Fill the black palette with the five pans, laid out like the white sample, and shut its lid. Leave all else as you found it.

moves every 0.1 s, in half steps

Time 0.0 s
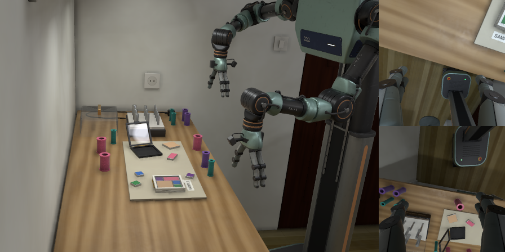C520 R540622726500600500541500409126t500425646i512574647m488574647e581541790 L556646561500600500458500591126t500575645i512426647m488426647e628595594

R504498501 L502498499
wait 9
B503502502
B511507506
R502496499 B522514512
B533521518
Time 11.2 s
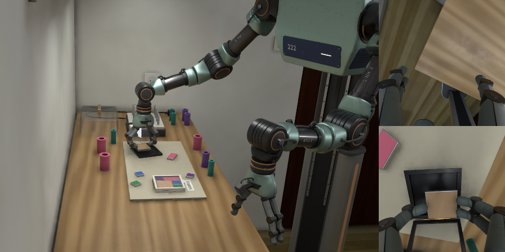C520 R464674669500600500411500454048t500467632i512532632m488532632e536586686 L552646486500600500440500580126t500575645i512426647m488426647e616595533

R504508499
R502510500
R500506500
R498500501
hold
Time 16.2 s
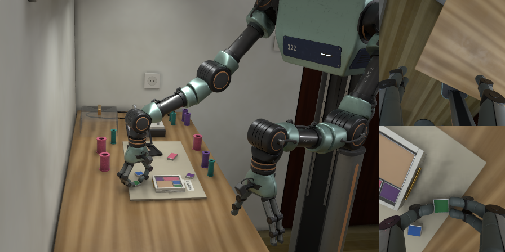C520 R466678593500600500428500430025t500478630i512520631m488520631e529585629 L552646486500600500440500580126t500575645i512426647m488426647e616595533

Rt500499500i500499500m500498500
Rt500500499i500498499m500498499
R504498501t500502498i500498498m500498498
R504496501
R503492503t500504498i500498499m500498499
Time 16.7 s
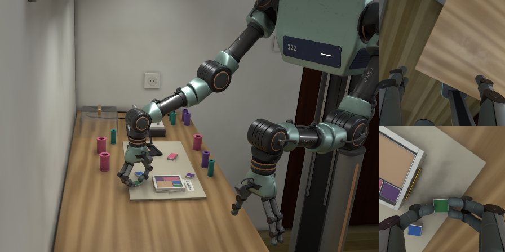C520 R466678593500600500428500430022t500479629i512518630m488518630e529585629 L552646486500600500440500580126t500575645i512426647m488426647e616595533

R503482505
R502472515500502500500t500505498i500497499m500497499
R503466544500506500500i500496499m500496499
R501464577500510500500t500506498
R501470601500512500500
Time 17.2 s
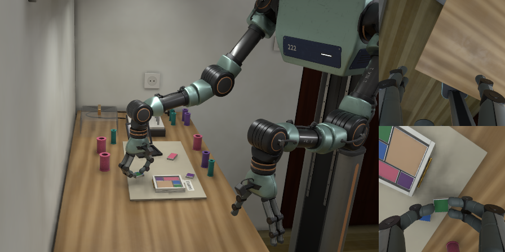C520 R466672601500600500425500433022t500479629i512518631m488518631e533592639 L552646486500600500440500580126t500575645i512426647m488426647e616595533

R501476612500514500500
R500482614500516500500
R500486614500516500500
R500490614500516500500
R502494614500516500500
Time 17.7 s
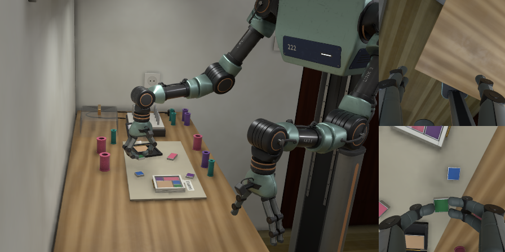C520 R465668631500600500417500444022t500479630i512518631m488518631e537594664 L552646486500600500440500580126t500575645i512426647m488426647e616595533

R502498614500516500500
R502502608500514500500
R499510593500510500500
R500518572500508500500
R503522538
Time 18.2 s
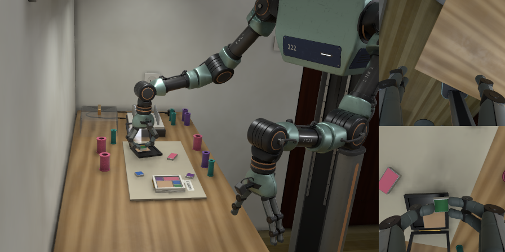C520 R465670656500600500411500454022t500479630i512518631m488518631e537588682 L552646487500600500440500580126t500575645i512426647m488426647e616595533

R502524515
R502514500
R502504499
hold
hold
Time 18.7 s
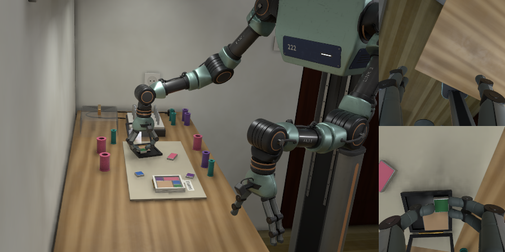C520 R465674658500600500411500454022t500479630i512518631m488518631e537589681 L552646486500600500440500580126t500575645i512426647m488426647e616595533

R504498499
R506502500
R506506500
R504508499
R500504500
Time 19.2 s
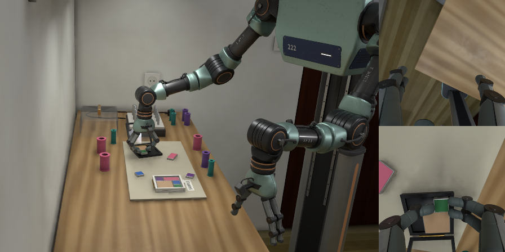C520 R466675658500600500411500454022t500479630i512518631m488518631e537589681 L552646486500600500440500580126t500575645i512426647m488426647e616595533

R499500504
R499502504
R501506502
R502504499
R500500498
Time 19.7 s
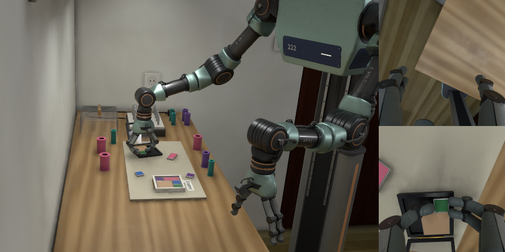C520 R465677659500600500411500454022t500479630i512518631m488518631e537589680 L552646486500600500440500580126t500575645i512426647m488426647e616595533

hold
hold
hold
hold
Rt500503499i500497499m500497499
Rt500499500i500499500m500499500
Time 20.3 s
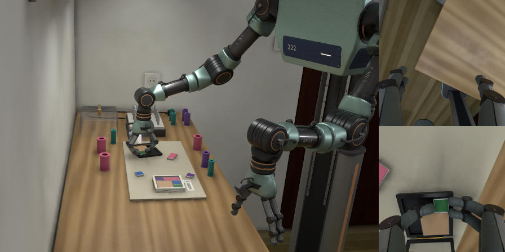C520 R465677658500600500411500454022t500479630i512518631m488518631e537589679 L552646486500600500440500580126t500575645i512426647m488426647e616595533

Rt500498500i500502500m500502500
Rt500497500i500503500m500503500
Rt500495500i500506500m500506500
Ri500506500m500506500
Ri500504500m500504500
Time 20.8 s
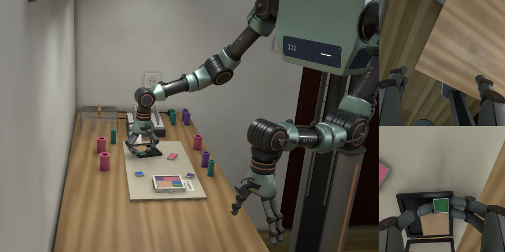C520 R465677659500600500411500454032t500474630i512523631m488523631e537589679 L552646486500600500440500580126t500575645i512426647m488426647e616595533

Rt500499500
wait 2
R502490499
R503478497
R503468480
R504462453
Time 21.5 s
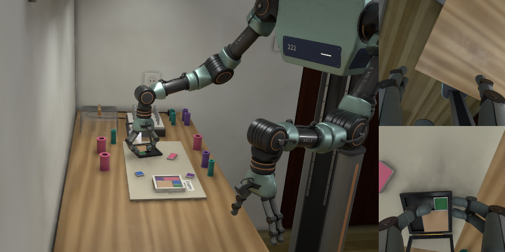C520 R465673657500600500411500454034t500474630i512524631m488524631e537589681 L552646486500600500440500580126t500575645i512426647m488426647e616595533

R505464425500498500500
R506468404
R507478399500498500500
R506484394500496500500
R506492396
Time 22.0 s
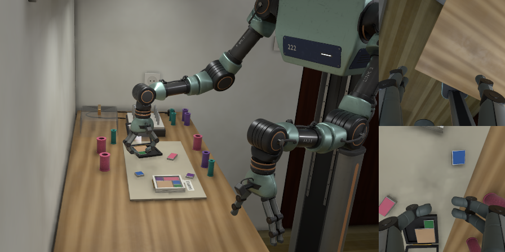C520 R466667636500600500412500453034t500474630i512524631m488524631e537593667 L552646486500600500440500580126t500575645i512426647m488426647e615595533

R505498400500498500500
R506506411500498500500
R505518431
R505524458500498500500
R502524482
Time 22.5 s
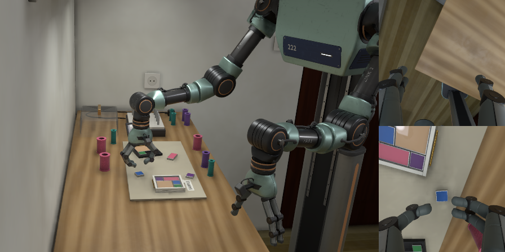C520 R467670613500600500413501451034t500474630i512524631m488524631e536594649 L552646486500600500440500580126t500575645i512426647m488426647e616595533

R502518499
hold
hold
hold
R502506500
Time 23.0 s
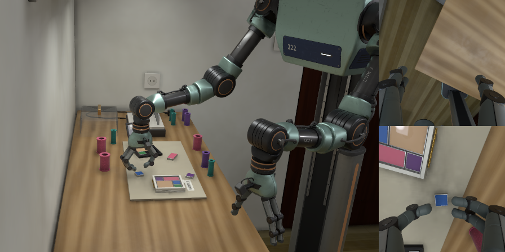C520 R467673613500600500413500451034t500474630i512524631m488524631e536594648 L552646486500600500440500580126t500575645i512426647m488426647e616595533

R502514500
R502518500
R502518500
R502514500
R502508500
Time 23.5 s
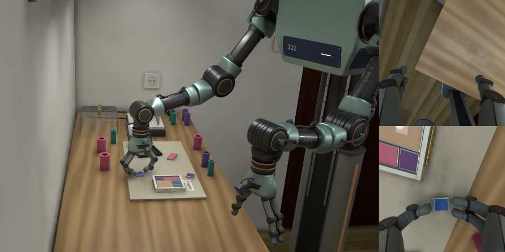C520 R467678613500600500413500450034t500474630i512524631m488524631e535593646 L552646486500600500440500580126t500575645i512426647m488426647e616595533

hold
hold
hold
Rt500507500i500495500m500495500
hold
Ri500495500m500495500
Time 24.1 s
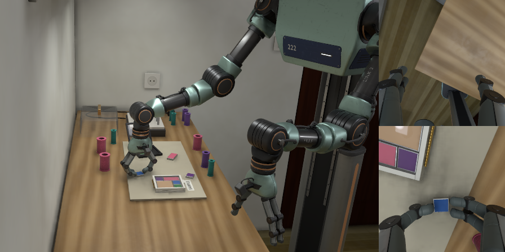C520 R467678613500600500413500451026t500478630i512522631m488522631e534593646 L552646486500600500440500580126t500575645i512426647m488426647e616595533

Ri500495500m500495500
Rt500499500i500495500m500495500
Rt500498499i500499499m500499499
Rt500501498i500499499m500499499
hold
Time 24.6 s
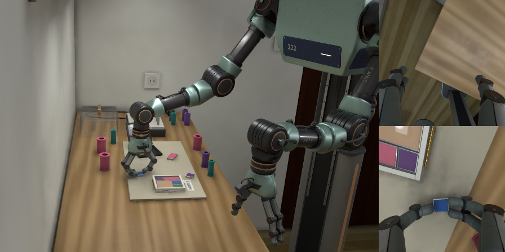C520 R467678613500600500413500451022t500479629i512518630m488518630e534593646 L552646486500600500440500580126t500575645i512426647m488426647e616595533

Rt500504499i500497499m500497499
R502496500t500504499i500496499m500496499
R501488502t500505498
R503478505i500495498m500495498
R505468522t500506497
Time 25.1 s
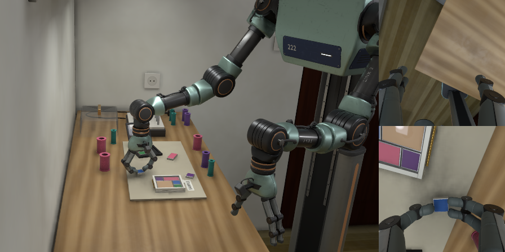C520 R467675613500600500413500451022t500479630i512517631m488517631e535594647 L552646486500600500440500580126t500575645i512426647m488426647e616595533

R507462553500502500500i500495498m500495498
R510464583
R512472598500502500500
R514478607500502500500
R514484609500504500500
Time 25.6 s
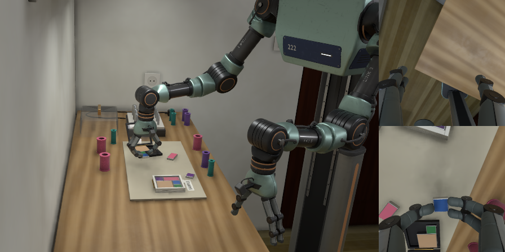C520 R469668636500600500412500452022t500479630i512517631m488517631e539595668 L552646486500600500440500580126t500575645i512426647m488426647e616595533

R512490606
R512496606500502500500
R513506594498502500500
R511516577
R508522550500502500500
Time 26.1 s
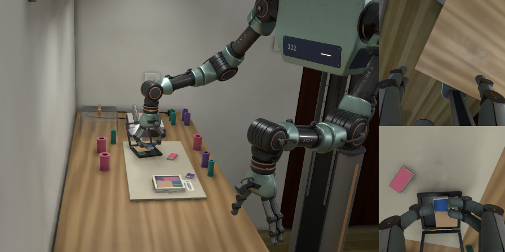C520 R471669659500600500411500454022t500479630i512517631m488517631e542587689 L552646486500600500440500580126t500575645i512426647m488426647e616595533

R503524519
R503520503
hold
hold
hold
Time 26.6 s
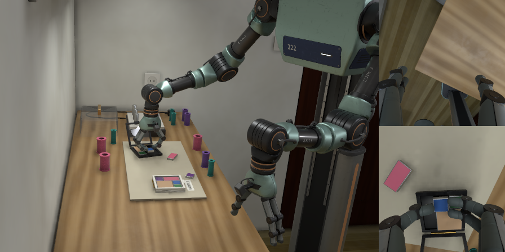C520 R472674661500600500411500454022t500479630i512517631m488517631e542588688 L552646486500600500440500580126t500575645i512426647m488426647e615595533

hold
hold
R502500500
R502502500
R502506500
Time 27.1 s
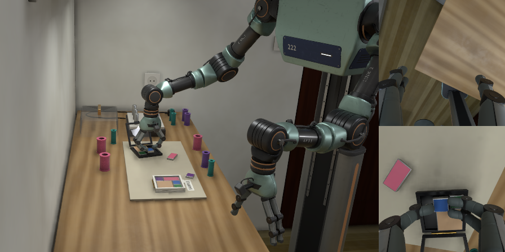C520 R472674662500600500411500454022t500479630i512517631m488517631e542588688 L552646486500600500440500580126t500575645i512426647m488426647e615595533

R500506500
R498504500
R496500501
R498502501
R502504500
